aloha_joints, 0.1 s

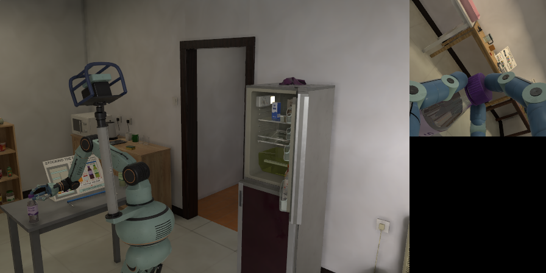R joints -12 56 90 -80 -78 87, 522 368 969, 4 100 -7, 86 0 50, 26, tips 0 -21 147, 14 8 147, -22 13 147. Torso joints 290. Base. Camera -1555 1153 1761, 64 -74 -21, -75 -66 0
[-0.213, 0.975, 1.562, -1.388, -1.368, 1.515, 0.18, 0.000, -0.021, 0.147, 0.014, 0.008, 0.147, -0.022, 0.013, 0.147, 0.290, 0.000, 0.000, 0.000]

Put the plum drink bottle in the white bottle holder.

[-0.213, 0.975, 1.562, -1.387, -1.367, 1.515, 0.06, 0.000, -0.010, 0.142, 0.003, 0.001, 0.140, -0.011, 0.006, 0.141, 0.290, 0.000, 0.000, 0.000]
